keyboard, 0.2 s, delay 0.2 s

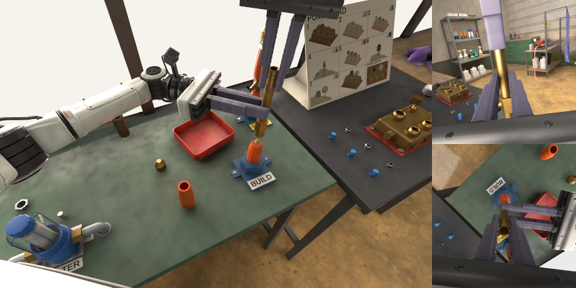R 101 222 335, 0 100 0, -92 0 38, 17. L 97 287 335, 92 -2 -38, -38 0 -92, 17. Base. Head 12 50. Camera 502, 0 77 64, 100 0 0

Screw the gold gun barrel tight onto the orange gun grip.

R> x17 L> z23
